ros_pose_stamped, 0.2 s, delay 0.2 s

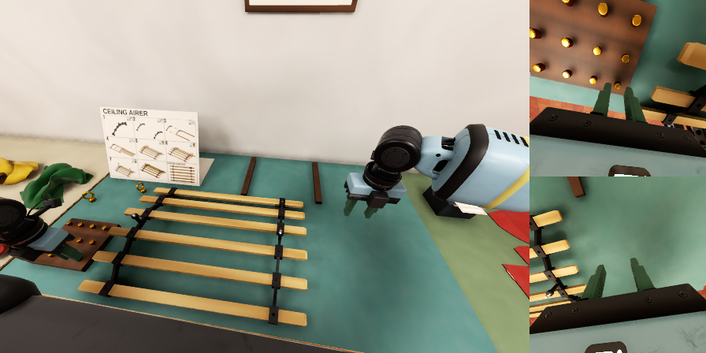R 486 -201 157, 0 0 -100, 1 -100 0, 44. L 299 582 55, 1 -2 -100, 3 -100 2, 24. Base. Head 8 44. Camera 173 11 562, 71 10 -69, 14 -99 0
right_pose: {position: {x: 0.4858, y: -0.2015, z: 0.1575}, orientation: {x: -1.000, y: -0.003, z: 0.002, w: 0.002}}
right_gripper: {position: 0.0445}
left_pose: {position: {x: 0.2993, y: 0.5824, z: 0.0548}, orientation: {x: 1.000, y: 0.015, z: 0.003, w: 0.009}}
left_gripper: {position: 0.0241}
base: {forward: 0.0000, left: 0.0000, turn_left: 0.000}
head: {pan: 0.139, tilt: 0.767}

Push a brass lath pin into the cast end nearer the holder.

right_pose: {position: {x: 0.4860, y: -0.2014, z: 0.1574}, orientation: {x: -1.000, y: -0.003, z: 0.002, w: 0.001}}
left_pose: {position: {x: 0.3003, y: 0.5825, z: 0.0371}, orientation: {x: 1.000, y: 0.015, z: 0.003, w: 0.009}}
head: {pan: 0.142, tilt: 0.765}
